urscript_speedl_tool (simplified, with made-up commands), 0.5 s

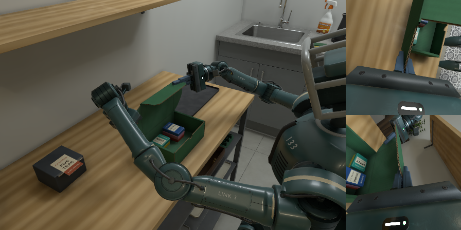R 12 448 888, -86 9 -50, -17 -98 12, 2. L -135 530 712, 25 87 43, 86 1 -51, 3. Base. Camera 1558, 0 55 83, 100 0 0

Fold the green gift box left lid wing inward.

right: speedl(in_tool([0.001, 0.014, -0.003, 0.19, 0.00, 0.36]), a=5)
right: rq_move(233)
left: speedl(in_tool([0.000, 0.000, 0.000, 0.00, 0.00, 0.00]), a=5)
left: rq_move(247)
set_base([0.000, 0.000, 0.000])
